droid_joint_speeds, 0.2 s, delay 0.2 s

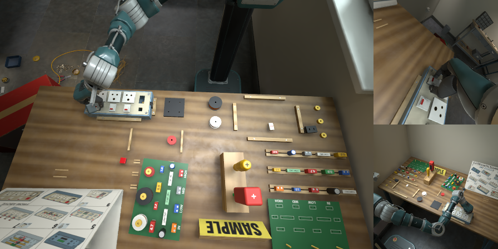R joints 33 61 -17 81 24 -100 81, 497 -590 61, -1 -1 -100, 1 -100 1, 10, tips 16 30 124, 16 64 125, 6 45 63, -10 43 56, -22 42 51. Torso joints 643. Base. Camera 766 -224 667, -33 -1 -95, -6 100 1

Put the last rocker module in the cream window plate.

[-0.04, 0.00, 0.01, 0.00, 0.01, 0.03, 0.01, 1.00, -0.003, -0.089, 0.030, -0.010, 0.087, 0.030, 0.000, 0.000, 0.000, 0.000, 0.000, 0.000, 0.000, 0.000, 0.000, 0.000, 0.000, 0.000, 0.00]
